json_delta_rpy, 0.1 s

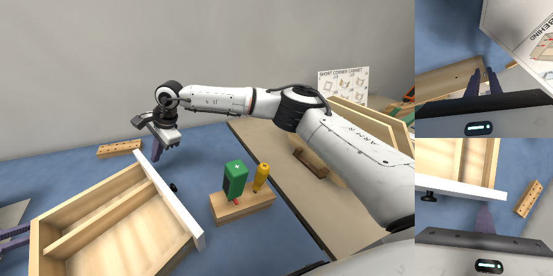R 538 52 89, 11 36 -93, 87 42 26, 0. L 394 366 70, 45 -72 -53, 89 43 18, 22. Base. Camera 151 -26 469, 73 -23 -64, -30 -95 0

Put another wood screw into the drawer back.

{"left": {"position": {"x": -0.7, "y": 1.1, "z": -0.1}}}
